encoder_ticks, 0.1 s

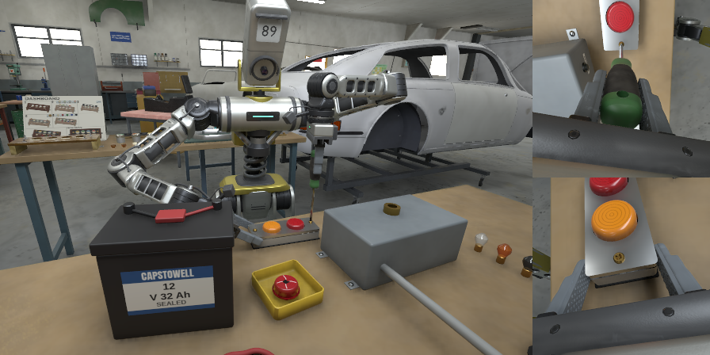R joints 41 50 -55 99 -68 59 -69, 416 -92 27, -4 84 -54, 100 5 0, 71. L joints 113 29 -97 103 -70 90 -30, 405 81 204, 1 -1 -100, -98 21 -1, 34. Torso joints 475. Base. Camera 1065 -221 426, -91 23 -34, 23 97 2
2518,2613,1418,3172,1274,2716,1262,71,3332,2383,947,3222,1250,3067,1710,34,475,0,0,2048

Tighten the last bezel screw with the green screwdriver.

2519,2610,1417,3169,1274,2721,1258,59,3302,2386,974,3220,1231,3083,1378,1,476,0,0,2048
